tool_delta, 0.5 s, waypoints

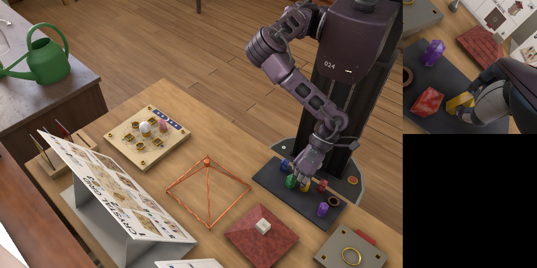R 266 832 546, 0 100 0, -68 0 -73, 9, tips 13 24 105, 13 55 105, 6 37 62, -8 34 55, -18 33 49. Base. Camera 881, -3 75 67, 100 5 0

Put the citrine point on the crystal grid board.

R498502468500500500491t501515495i502485495m500500494r500500496l500500496 B500500500
